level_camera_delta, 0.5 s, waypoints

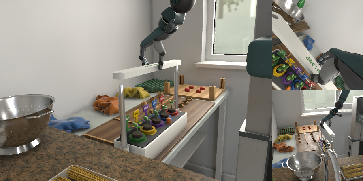R 57 121 782, 9 98 15, -84 0 55, 34, tips 16 23 124, 21 71 125, 4 71 125. Base. Camera 427, -1 26 97, 100 4 0

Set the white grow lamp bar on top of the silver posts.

R500528501500500500485t503533488i500479493m501487496 B500500500
